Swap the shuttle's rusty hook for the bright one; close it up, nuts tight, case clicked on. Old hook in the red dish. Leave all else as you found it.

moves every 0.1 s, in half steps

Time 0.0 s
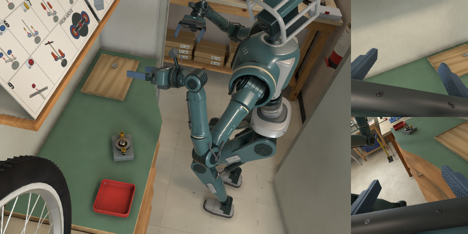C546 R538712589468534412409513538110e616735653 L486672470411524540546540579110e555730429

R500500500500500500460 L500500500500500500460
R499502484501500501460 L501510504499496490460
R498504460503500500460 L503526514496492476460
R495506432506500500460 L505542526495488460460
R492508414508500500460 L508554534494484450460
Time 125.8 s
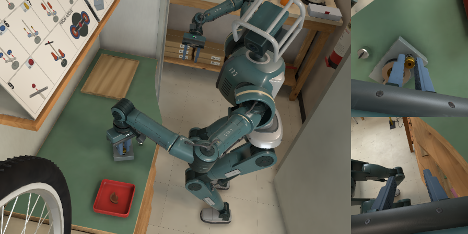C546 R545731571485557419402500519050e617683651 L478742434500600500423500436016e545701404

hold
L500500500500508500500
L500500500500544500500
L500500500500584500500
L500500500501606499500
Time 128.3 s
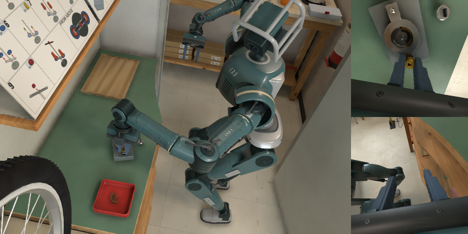C546 R545731571485557419402500519050e617683651 L478742434500600500592500462016e545701404

L500500500500610497500
L500500500501610499500
L500500500501610499500
L500500500500612497500
L500500500499604499500
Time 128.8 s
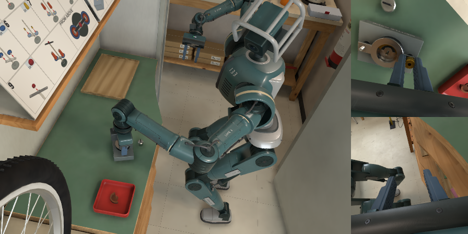C546 R545731571485557419402500519050e617683651 L478742434500600500529500404016e545702404

L500500500500566500500
L500500500500526500500
hold
hold
L500500500500500500510
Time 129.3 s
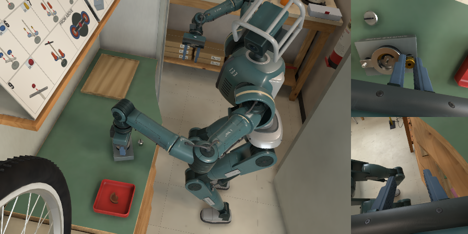C546 R545731571485557419402500519050e617683651 L478742434500600500490500400016e545702404

L500500500500500500508
hold
hold
L500500500500492500500
L500500500500456500500
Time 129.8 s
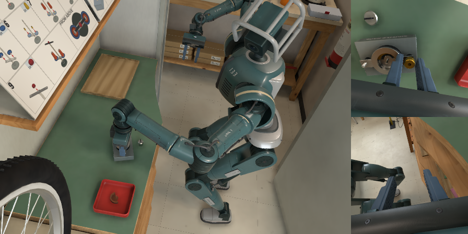C546 R545731571485557419402500519050e617683651 L478742434500600500492500400024e545702404

L500500500500416500500e499490501
L500500500499396501500
L500498500499390501500
L501500501500390500500
L500500500500388500500
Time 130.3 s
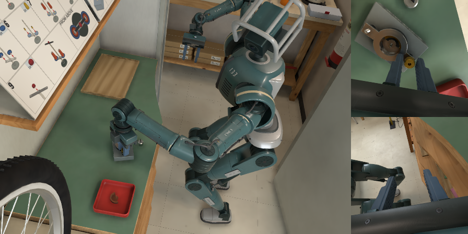C546 R545731571485557419402500519050e617683651 L478742434500600500570500429024e545701404

L500500500500390500500
L500500500499392501500
L500500500499390501500
L500500500499390501500
L500500500500390503500
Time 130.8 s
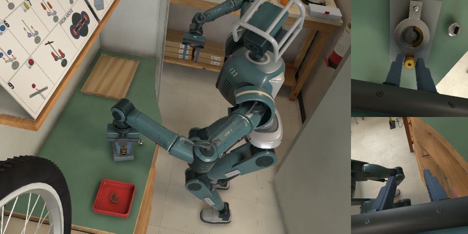C546 R545731571485557419402500519050e617683651 L478742434500600500598500519024e545702404

L500500500500390503500e501494499
L500500500499388501500
L500500500500390500500
L500500500500390500500
L500500500500390500500
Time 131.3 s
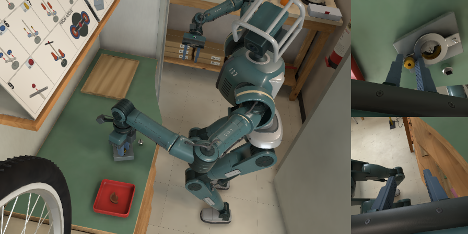C546 R545731571485557419402500519050e617683651 L478742434500600500539500592024e545701404

L500500500499390501500
L500500500499390501500
L500500500499390501500e500496500
L500500500499388501500
L500500500499390501500
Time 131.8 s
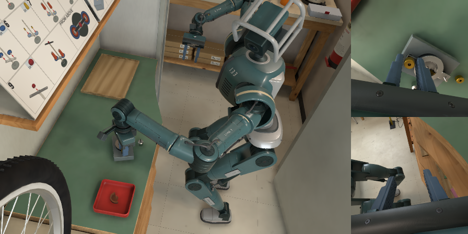C546 R545731571485557419402500519050e617683651 L478742434500600500445500583024e545701404

L500500500500390500500
L500500500501390501500
L500500500499390501500
L500500500499390501500e500496500
L500500500499390501500
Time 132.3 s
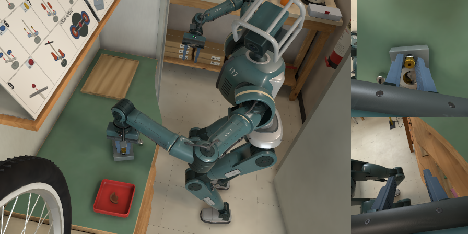C546 R545731571485557419402500519050e617683651 L478742434500600500401500510024e545702404

L500500500500390500500
L500500500500396500500
L500500500500434500500
L501500501500474500500
hold
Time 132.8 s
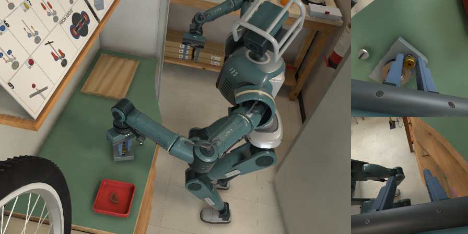C546 R545731571485557419402500519050e617683651 L478742434500600500422500437024e545702404

L500500500500500500476
hold
hold
hold
L500500500500508500500
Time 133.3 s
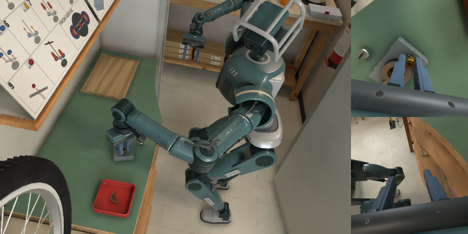C546 R545731571485557419402500519050e617683651 L478742434500600500423500436016e545702404

L500500500500544500500
L500500500500582500500
L500500500500604500500e500496500
L500500500501608499500
L500500500501608499500
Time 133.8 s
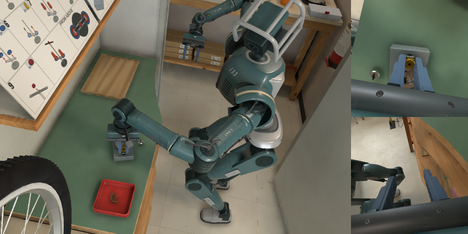C546 R545731571485557419402500519050e617683651 L478742434500600500400500499016e545701404

L500500500501608499500
L500500500501608499500
L500500500500608497500
L500500500500608497500
L500500500500608500500e500494500
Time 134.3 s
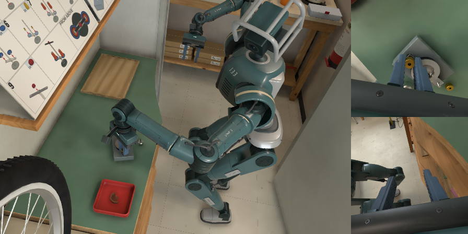C546 R545731571485557419402500519050e617683651 L478742434500600500441500581016e545702404

L500502500500608500500
L500502500501606499500
L500504500500608497500
L500504500500608497500
L500506500500610500500
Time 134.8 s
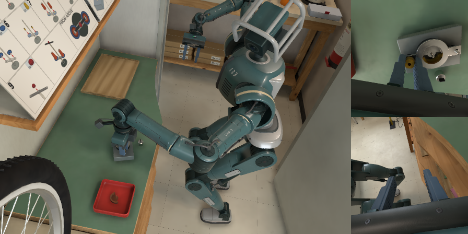C546 R545731571485557419402500519050e617683651 L479742434500600500533500594016e545702404

L500506500500602500500
L500506500501568499500
hold
L500506500499508499500
hold
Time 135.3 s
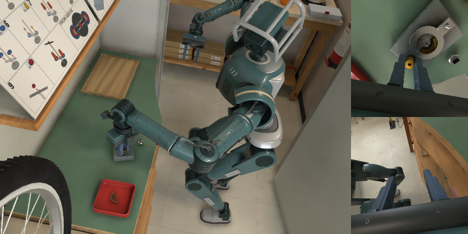C546 R545731571485557419402500519050e617683651 L478742434500600500573500568016e545702404

hold
L500504500500500500511
L500502500
L500500500
hold
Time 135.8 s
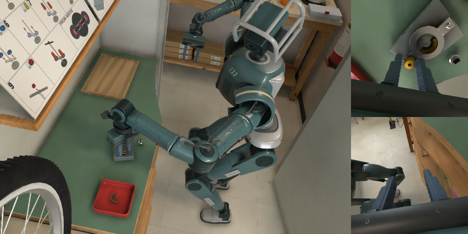C546 R545731571485557419402500519050e617683651 L478742434500600500573500568027e545702404

L500494500
L500488500
L500480500
L498476507500498500500
L491478537500482500500
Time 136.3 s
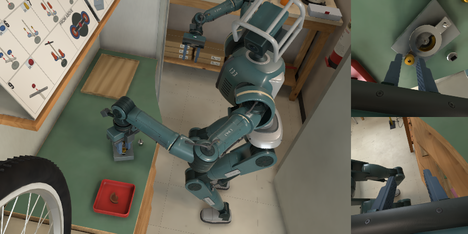C546 R545731571485557419402500519050e617683651 L478739434500600500573500568027e545701404

L486486569500466500500e465486533
L483496589500456500500e460488542
L481502593500454500500
L482510590500454500500
L484516585500454500500
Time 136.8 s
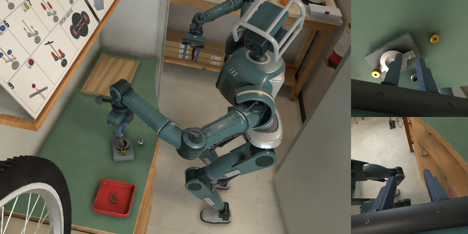C546 R545731571485557419402500519050e617683651 L474737455500600500544500590027e534699415

L488526568499460501500
L491536551500468503500
L495534530501476501500
L497524517501486499500
L498510507500492500500
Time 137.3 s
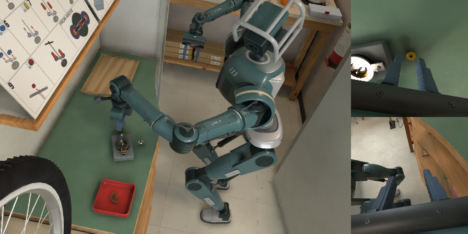C546 R545731571485557419402500519050e617683651 L471744467500600500519500598027e530701422

L500504503
hold
hold
L500516500
L500532500
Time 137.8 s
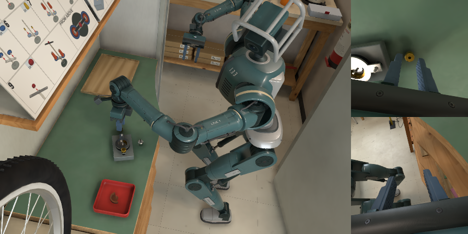C546 R545731571485557419402500519050e617683651 L471745467500600500518500598027e529702422

L500532500
L500522500
hold
hold
hold
L500500500500500500473
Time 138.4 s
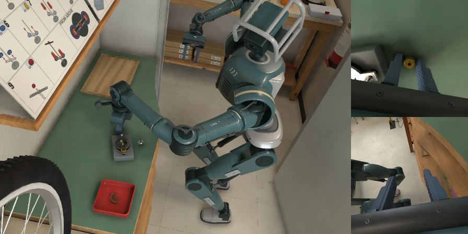C546 R545731571485557419402500519050e617683651 L471751467500600500518500598027e530704422

hold
hold
hold
hold
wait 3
L500490500
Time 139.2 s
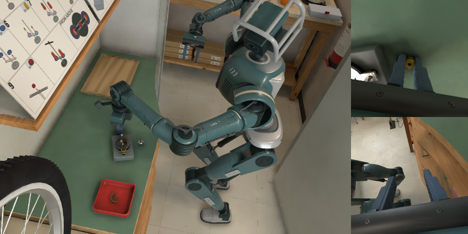C546 R545731571485557419402500519050e617683651 L471751467500600500518500598016e530704422

L501480499500496500500
L500476494500468500500
L502480487500436500500
L502482484500420500500
L503482483500418500500
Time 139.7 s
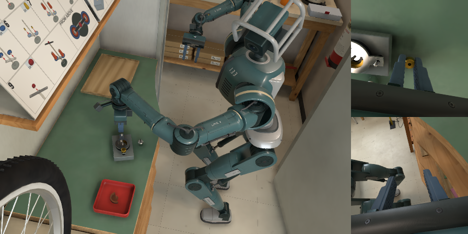C546 R545731571485557419402500519050e617683651 L472747466500600500488500599016e530703420

L502480484500418500500
L502480484499416501500e506488492
L502482484499416501500e504486493
L503482483500418500500e504490493
L503482483500418500500e504492493
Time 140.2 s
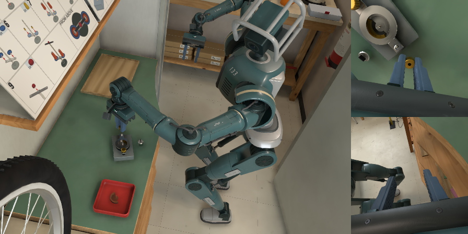C546 R545731571485557419402500519050e617683651 L473741461500600500420500559016e532700418

Re503506500 L503482486500416500500e506490492
L502482484500416500500
L503486480500416500500
L503486480499416501500
L505492479499418501500
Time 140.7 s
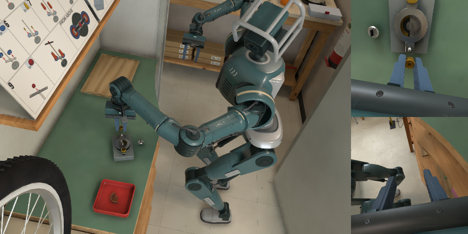C546 R545731571485557419402500519050e617683651 L473737457500600500401500489016e534698416

L502496482500430500500
L502500484500444500500
L503506492500466500500
L501512496500486500500
hold
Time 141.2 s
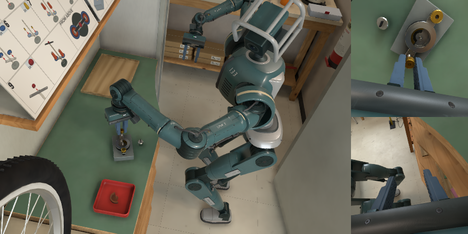C546 R545731571485557419402500519050e617683651 L474738453500600500414500450016e535699414

L500504500
L500500500500500500500
hold
L500500500
L501502501
L501506501
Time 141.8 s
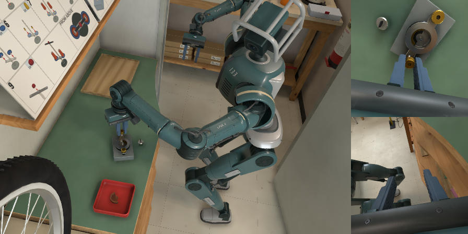C546 R545731571485557419402500519050e617683651 L474738454500600500414500449016e535699414

L501510501
L500512500
L500508500
hold
hold
L500506500
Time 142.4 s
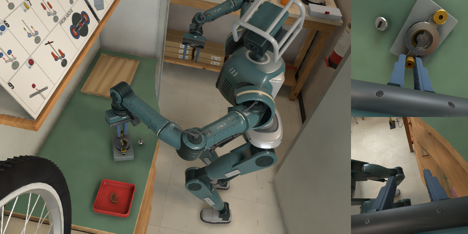C546 R545731571485557419402500519050e617683651 L474740454500600500414500449016e535700414

L500510500500506500500
L500508500500544500500
L500502500500584500500
L500502500500606500500
L500502500501610499500
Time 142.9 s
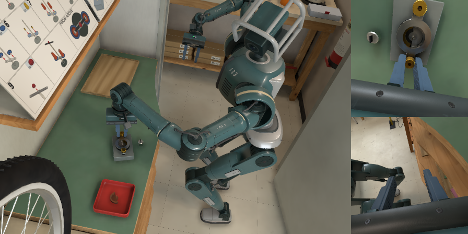C546 R545731571485557419402500519050e617683651 L474741454500600500400500495016e536701413

L500502500501610499500
L499502501500610500500
L499502501500610500500
L499502501500612497500e501494501
Re503496500 L499502501500610497500
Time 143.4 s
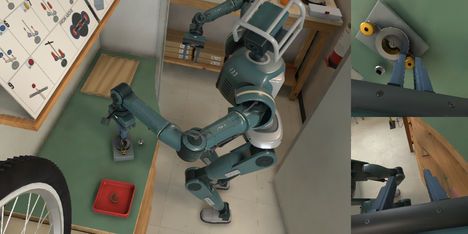C546 R545731571485557419402500519050e617684651 L474741453500600500441500581016e536701413

L499502501500610500500
L499502501500610500500
L499502501501610499500
L499502501501610499500
L497502503501610499500
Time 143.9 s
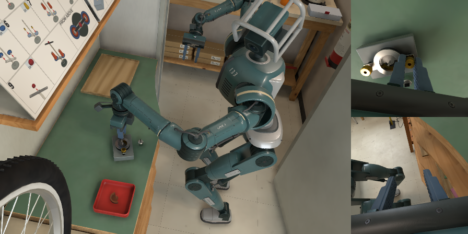C546 R545731571485557419402500519050e617683651 L474741453500600500534500594016e536700413

L497502503501610499500
L497502503501610499500
L497502503501612499500
L497502503501612499500
L499502504501612499500
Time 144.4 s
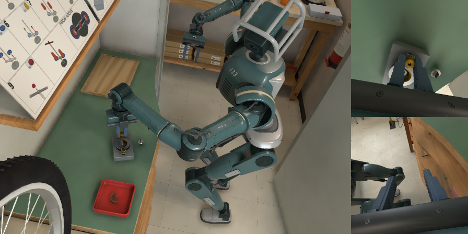C546 R545731571485557419402500519050e617683651 L474742453500600500597500524016e536701414

L500502503501610499500
L500502503501610499500
L500502503501610499500
L500502503501610499500
L500502503500612497500
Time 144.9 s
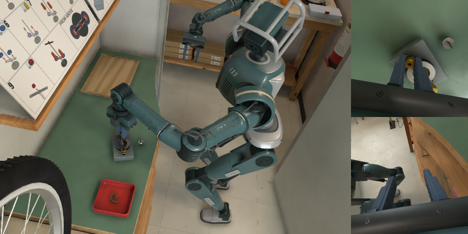C546 R545731571485557419402500519050e617683651 L474742453499600500574501433016e536701413

L500502503500612497500
L500502503500610497500
L500502503500608497500
L500502503500602497500
L501502501500566497500
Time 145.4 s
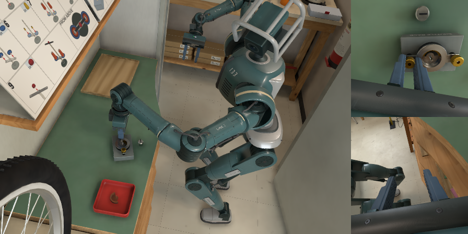C546 R545731571485557419402500519050e617683651 L474742453499600500487500401016e535702414

hold
L501502501500506500500
hold
hold
L501502501500500500510
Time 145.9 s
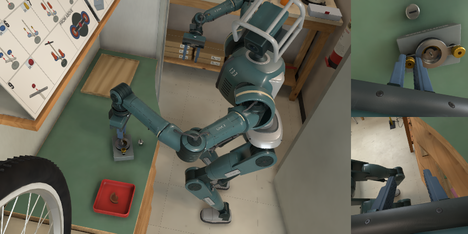C546 R545731571485557419402500519050e617683651 L474742453500600500475500403016e535702414

L501502501500500500508
hold
L499500499500498500500
L499500499500492500500e499490501
L500498500500456500500
